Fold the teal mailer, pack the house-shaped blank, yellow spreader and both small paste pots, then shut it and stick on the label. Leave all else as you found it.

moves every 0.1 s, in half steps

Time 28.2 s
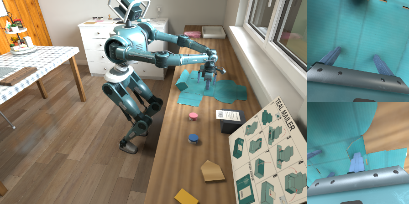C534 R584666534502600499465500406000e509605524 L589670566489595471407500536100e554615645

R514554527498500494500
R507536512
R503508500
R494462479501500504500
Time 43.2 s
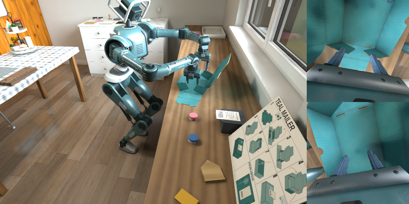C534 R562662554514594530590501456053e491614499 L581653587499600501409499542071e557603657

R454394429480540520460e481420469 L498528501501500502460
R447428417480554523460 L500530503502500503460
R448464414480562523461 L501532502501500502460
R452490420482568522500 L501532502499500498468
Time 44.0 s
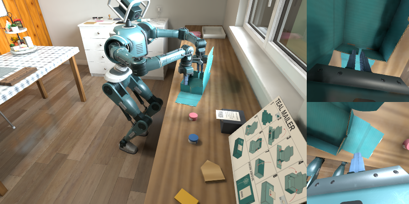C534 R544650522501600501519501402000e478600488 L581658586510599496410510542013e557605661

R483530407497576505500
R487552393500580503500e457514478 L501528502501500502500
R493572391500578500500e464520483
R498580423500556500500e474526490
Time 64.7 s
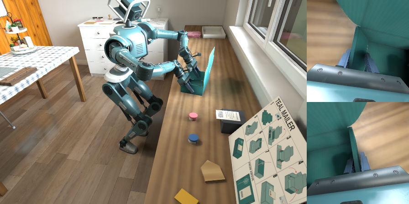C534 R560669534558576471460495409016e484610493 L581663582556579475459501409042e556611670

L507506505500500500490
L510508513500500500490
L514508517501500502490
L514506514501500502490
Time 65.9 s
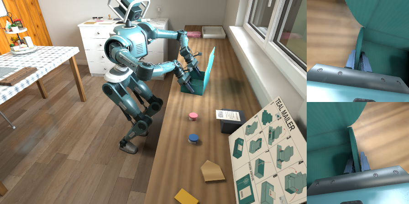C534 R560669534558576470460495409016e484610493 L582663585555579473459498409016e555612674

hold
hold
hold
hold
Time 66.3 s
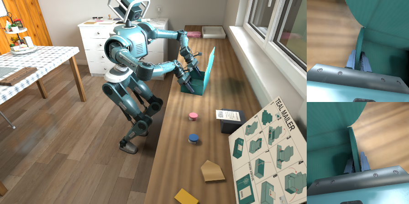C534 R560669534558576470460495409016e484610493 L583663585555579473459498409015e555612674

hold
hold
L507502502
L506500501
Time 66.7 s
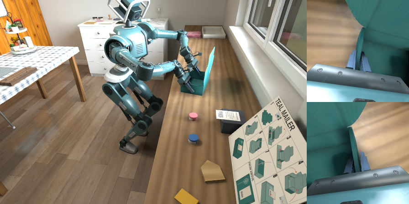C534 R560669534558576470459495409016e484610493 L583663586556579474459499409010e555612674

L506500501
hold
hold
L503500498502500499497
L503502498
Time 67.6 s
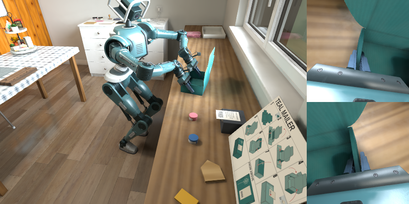C534 R560669534558575470459495409016e484610493 L583663586562575475459503409010e555612674

L500538500506498498506
L500544500
L500544500
L500544500504498502506
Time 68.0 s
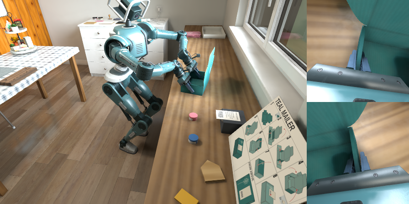C534 R560669534559575470459495409016e484610493 L584666586563574475459504409011e555613673

L498540501
hold
L500536500
hold
hold
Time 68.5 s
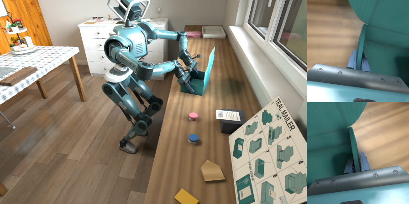C534 R560669534558575470459495409016e484610493 L583667586562575475459504409010e555614673

L500538500503500498510
L500538500503500498505
L500538500
L502536499502498496500
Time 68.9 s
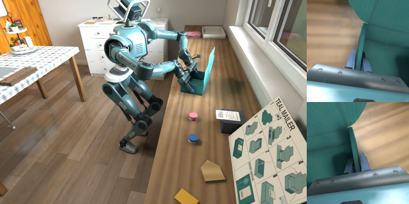C534 R560669534558575470459495409016e484610493 L583667586561576476458504409015e555613673

hold
L502534499
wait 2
R503526498498500497540 L502534499501498494540
R502522499498500497540 L502530499501498494540
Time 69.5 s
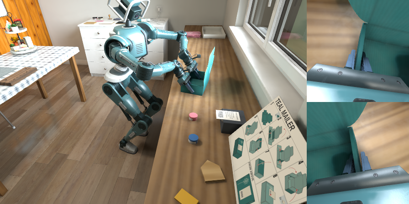C534 R560669534558576471460496409024e484610493 L583667586560576476458505409021e555613673

R501504502502502496540 L500514497496498495540
R497482505506502498500e495486494 L498492494493498501534
R485448510509500505500e491466489 L493466498494498505500
R468418515514500517500e489446486 L485438504500500510500
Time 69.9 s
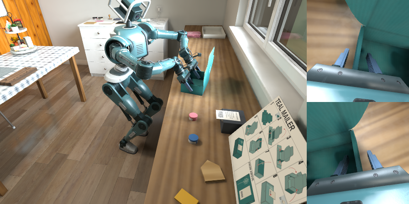C534 R558662535555580474459499409059e483607492 L582663585557578475459501409057e555612674

R447410516518500532500 L468420520510500525500e505442509
R426414513521500542500 L450412534518498539500
R410422492518496542500 L445406543517498538500
R397436466517494538500 L446410551515500532500
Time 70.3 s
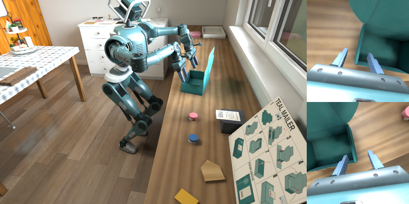C534 R542645535531594486460500408059e478595488 L572644593537592484459500409060e556600676

R386450437513494533500 L453408560512498529500
R385462422512492529500 L455408566511496524500
R423478444508494519500 L459410573510496523500e483452544
R468494479 L460410582508496519500
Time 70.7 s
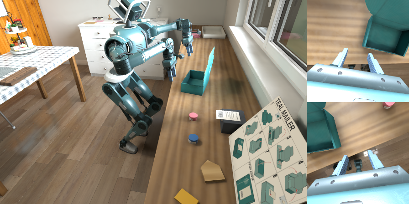C534 R524638523517598494464500407059e458593480 L563625606522597491461500408060e553591684

L463408592507496515500e470454565
L467416590505496509500e464454567
L479446560502496506500e472468545
L491482525
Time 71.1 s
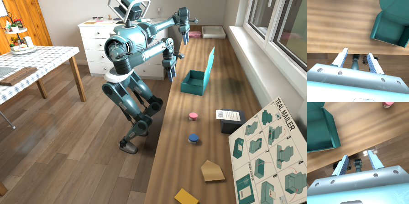C534 R524638523516598493464500407059e458593480 L558611621516598493463500407060e547583696

hold
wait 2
R500500500
R499500498 L500500500
L498500501
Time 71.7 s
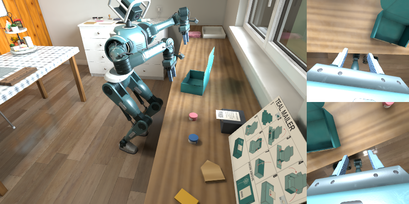C534 R524638523516598493464500407059e458593480 L558611621516599494463500407060e546583696

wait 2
R500500500 L500500500
hold
B501499498
B502495492
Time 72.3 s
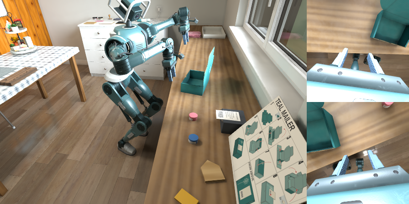C534 R523638523516598493463500407059e458593480 L558611621516599493463500407060e547583696

B505490483
B507484473
B509478464
B511473457
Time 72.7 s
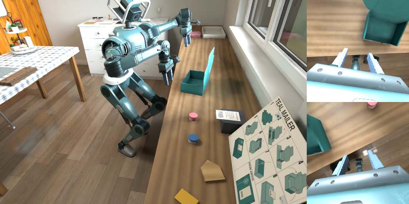C534 R516638508515598492455500411059e448593472 L558611604515599492455500411060e552583682

B513470451
B514467446
B515464441
B515462439
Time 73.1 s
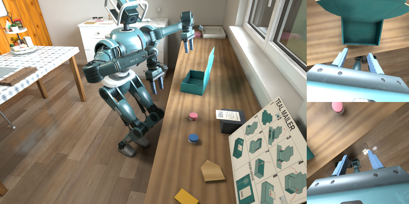C534 R498638483514598490442500419059e427593459 L555611570514599490441500419060e562583650

B515461438
B515461437
B515463439
B515465442
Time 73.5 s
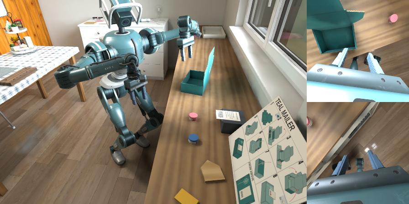C534 R473638459512598487428500431059e399593448 L545611534512599488428500431060e566583611

B514467446
B512471453
B510475460
B508480467
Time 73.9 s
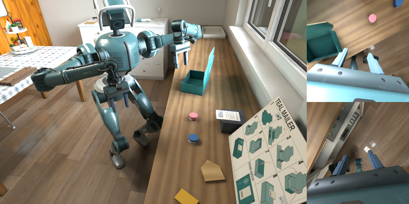C534 R453638444510598486419500441059e376593443 L534611509510599486419500441060e565583581

B506486475
B504492485
L501500502500500500500 B503496493
B506498491
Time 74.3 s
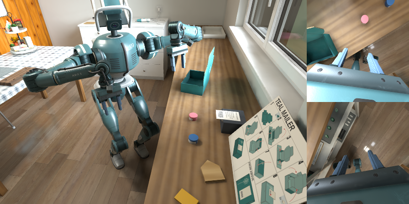C534 R446638440510598485417500444059e367593442 L530611502510599486417500444060e563583570

B513496480
B522493465
B531489452
B539487441
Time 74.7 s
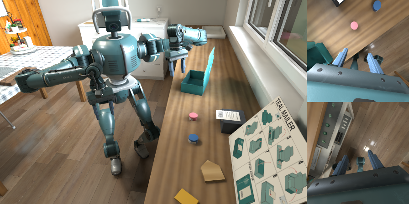C534 R436638430508598484412500453059e360593440 L526611482508599485411500454060e566583550

B544485433
B547483426
B548482423
B549481421
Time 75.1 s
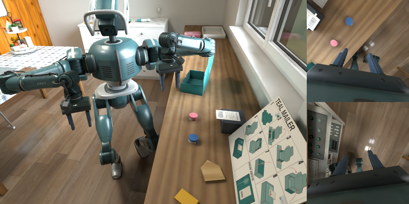C534 R413638411504598483404500474059e341593438 L512611443505599484403500474060e566583503

B548482425
B545484430
B540486437
B533489447
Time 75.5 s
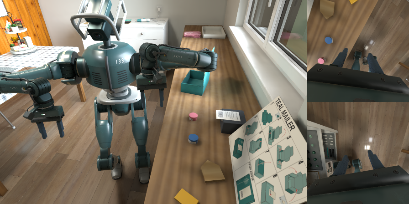C534 R389638399501599483400500493059e323593440 L492611411501599483400500493060e556583457

B526491458
B518494471
B509497486
hold
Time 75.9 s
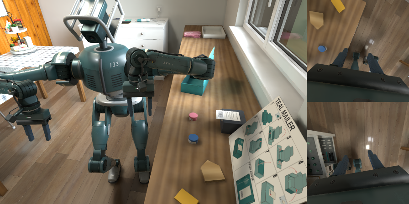C534 R379638396500599483400500500059e315593442 L483611400500599483400500501060e548582438

hold
hold
hold
L525530467503514498535
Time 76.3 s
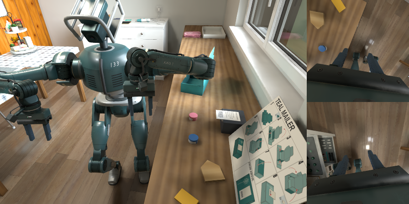C534 R380638397500598483400500500059e315593442 L484611401500599483400500501060e549583438

L550558435506528498500
L562574418509534498500
L561572419508536497500
L562572420506536495500
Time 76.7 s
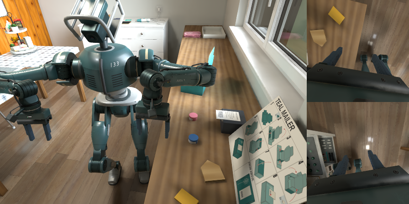C534 R380638397500598483400500500059e315593442 L496626384499599489403501526094e551591439

L564572419505536496500
L562572418506536498500
L562572418508536497500e479518476
L560572417506536495500
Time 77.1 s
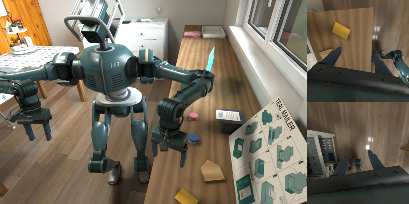C534 R380638396500598483400500500059e315593442 L509641367498600495413501550095e548596435

L561570419505536496500
L561572419506536498500
L557566424505532496500
L536542452502520496500
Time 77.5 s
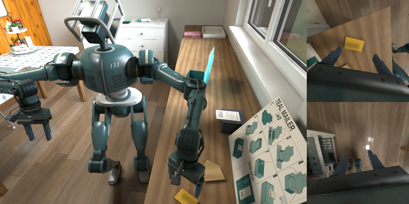C534 R380638396500598483400500500059e315593442 L521655351499600500427500569095e538601426

L514514482500508497500
L500500497
hold
hold
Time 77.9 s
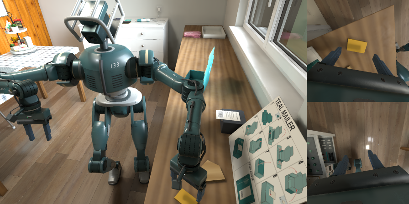C534 R380638396500598483400500500059e315593442 L521656350500600500428500570095e536602424

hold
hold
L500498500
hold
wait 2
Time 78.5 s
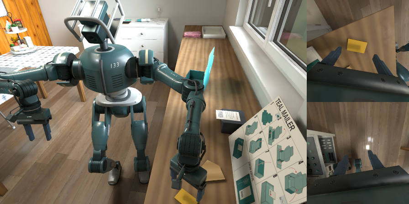C534 R380638396500598483400500500059e315593442 L521655350500600500428500570095e536602424

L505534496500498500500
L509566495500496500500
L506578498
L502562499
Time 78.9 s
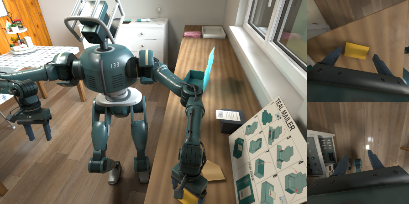C534 R380638396500598483400500500059e315593442 L523667350500600500427500568095e535607424

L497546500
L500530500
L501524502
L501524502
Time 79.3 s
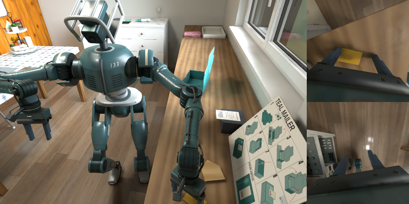C534 R379638397500598482400500500059e315593442 L522670349501600498427503568094e535609424

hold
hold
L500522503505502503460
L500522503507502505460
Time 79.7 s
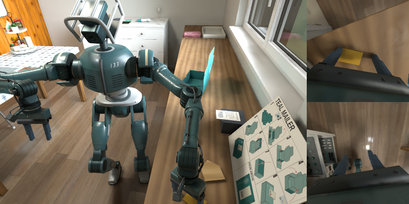C534 R379638397500598483400500500059e315594442 L523670349503600497427504568087e535609424

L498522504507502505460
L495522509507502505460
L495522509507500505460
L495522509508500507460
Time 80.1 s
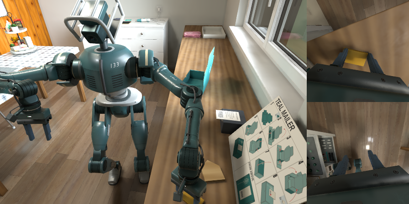C534 R379638397500598482400500500059e315593442 L523670348502600496427504568057e535609424

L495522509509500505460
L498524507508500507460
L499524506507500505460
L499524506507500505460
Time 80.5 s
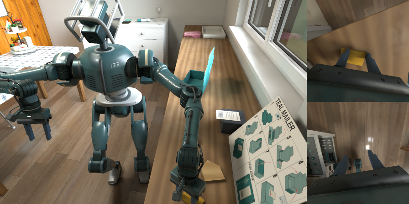C534 R379638397500598482400500500059e315593442 L522670349502600497427504568048e535609424

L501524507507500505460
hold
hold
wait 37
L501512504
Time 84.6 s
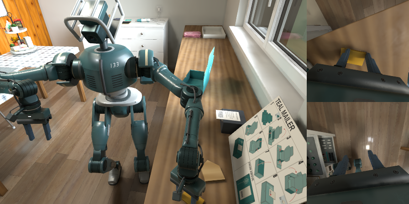C534 R379638397500598482400500500059e315593442 L522670349502600497427503568047e535609424

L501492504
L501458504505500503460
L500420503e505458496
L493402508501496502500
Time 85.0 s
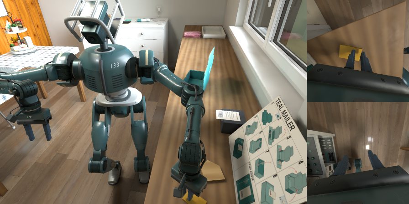C534 R380638396500598483400500500059e315594442 L522662350500600499427501569012e536605424

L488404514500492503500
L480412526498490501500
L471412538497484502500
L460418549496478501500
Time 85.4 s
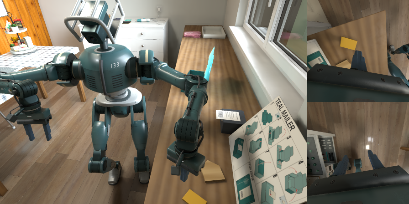C534 R380638396500598483400500500059e315593442 L518643355499600498422501563000e541597428

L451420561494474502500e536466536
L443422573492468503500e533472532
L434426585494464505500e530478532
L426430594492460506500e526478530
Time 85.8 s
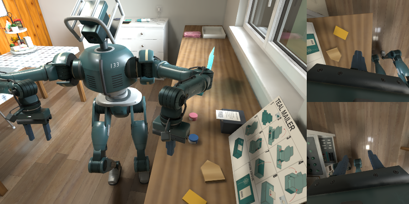C534 R380638396500598483400500500059e315593442 L507626369499600492410502544000e548592435

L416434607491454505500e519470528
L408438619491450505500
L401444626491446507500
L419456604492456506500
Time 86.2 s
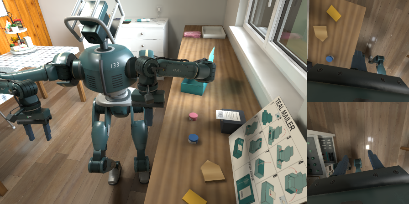C534 R380638396500598483400500500059e315593442 L489613394500599484401501510000e550585439

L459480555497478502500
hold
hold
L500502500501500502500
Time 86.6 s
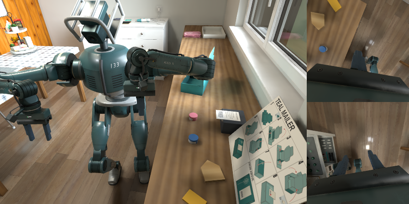C534 R380638396500598483400500500059e315593442 L484611400501598482400501501000e549583438

L514516482503506500540
L544544450504520499540
L566566425508530497540
L574574419508534497540
